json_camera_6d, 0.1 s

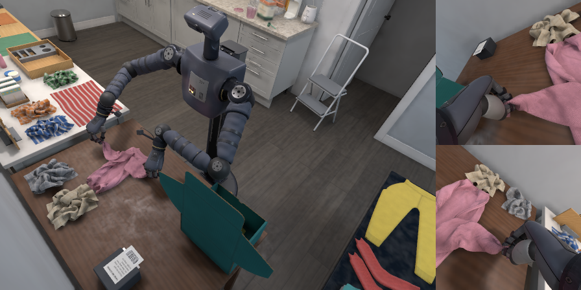R -604 -21 1338, -5 73 68, -62 51 -59, 0, tips 16 39 124, 21 54 126, 2 50 124, -12 47 122, -28 49 110. L -316 138 1226, -17 68 71, 21 -68 70, 0, tips 15 -38 124, 21 -51 126, 5 -49 124, -13 -47 122, -27 -49 110. Base. Camera 1057, 11 -70 -71
{"right": {"position": [-0.604, -0.021, 1.338], "rotation": [0.781, 0.457, -0.426, -0.622, 0.512, -0.593], "gripper": 0.000, "thumb": [0.016, 0.039, 0.124], "index": [0.021, 0.054, 0.126], "middle": [0.002, 0.050, 0.124], "ring": [-0.012, 0.047, 0.122], "little": [-0.028, 0.049, 0.110]}, "left": {"position": [-0.316, 0.138, 1.226], "rotation": [-0.962, -0.271, 0.025, 0.209, -0.680, 0.702], "gripper": 0.000, "thumb": [0.015, -0.038, 0.124], "index": [0.021, -0.051, 0.126], "middle": [0.005, -0.049, 0.124], "ring": [-0.013, -0.047, 0.122], "little": [-0.027, -0.049, 0.110]}, "base": [0.000, 0.000, 0.000]}

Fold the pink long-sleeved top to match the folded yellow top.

{"right": {"position": [-0.605, -0.022, 1.331], "rotation": [0.797, 0.443, -0.410, -0.602, 0.525, -0.602], "gripper": 0.000, "thumb": [0.021, 0.080, 0.100], "index": [0.019, 0.028, 0.113], "middle": [0.005, 0.040, 0.119], "ring": [-0.012, 0.047, 0.122], "little": [-0.028, 0.049, 0.110]}, "left": {"position": [-0.324, 0.130, 1.216], "rotation": [-0.945, -0.317, 0.073, 0.276, -0.663, 0.696], "gripper": 0.000, "thumb": [0.022, -0.080, 0.099], "index": [0.018, -0.025, 0.112], "middle": [0.005, -0.039, 0.118], "ring": [-0.013, -0.047, 0.122], "little": [-0.027, -0.049, 0.110]}, "base": [0.000, 0.000, 0.000]}
